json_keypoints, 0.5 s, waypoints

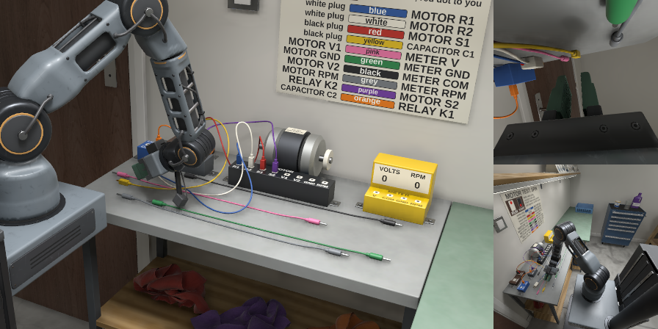R 413 -40 859, 15 84 -53, -98 17 0, 18. Base. Camera -733 -807 1492, 84 36 -41, 41 -91 3
{"arm": {"points": [395.0, -140.2, 922.0, 431.3, -43.1, 858.6, 394.2, -36.6, 858.5]}, "base": [0.0, 0.0, 0.000]}

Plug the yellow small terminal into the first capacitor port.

{"arm": {"points": [417.3, -94.3, 905.6, 439.1, 6.1, 840.8, 401.4, 7.1, 840.7]}}
